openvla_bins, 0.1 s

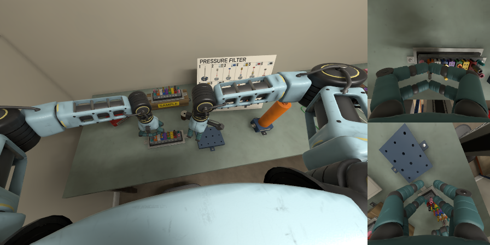R 58 47 547, 0 53 85, -41 77 -48, 17, tips 19 -17 131, 19 16 131, -19 17 131, -19 -17 131. L -152 52 611, 0 52 85, 98 -15 9, 0, tips 19 6 109, 19 -7 109, -19 -7 109, -19 7 109. Base. Head -11 58. Camera 626, 0 -52 -85

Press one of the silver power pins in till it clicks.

128 128 128 128 128 128 38 128 128 128 128 128 128 128 128 128 128 128 128 128 129 131 128 128 128 1 128 128 128 128 128 128 128 128 128 128 128 128 128 128 128 128 128
